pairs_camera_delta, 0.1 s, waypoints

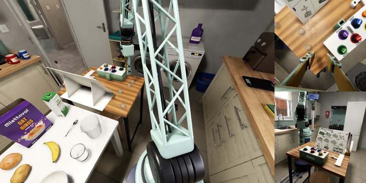R -85 -193 972, -2 72 70, -33 -66 67, 51. Base. Camera 659, 0 -73 -69

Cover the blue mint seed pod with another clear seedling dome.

position x=+32 y=+36 z=+6 rotation rx=-0.9 ry=+0.4 rz=+0.0 | base forward=+0 left=+0 turn_left=+0.0
